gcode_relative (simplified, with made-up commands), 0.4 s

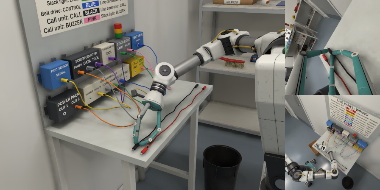R 472 79 10, -10 76 -64, 9 -64 -77, 13, tips 0 -24 200, 7 1 197, -8 1 197. Base. Camera -56 759 584, 54 -73 -41, -81 -58 -4

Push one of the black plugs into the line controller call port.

G91 G1 X-0.2 Y0.7 Z6.9 A0.0 B0.0 C0.0 S0.0
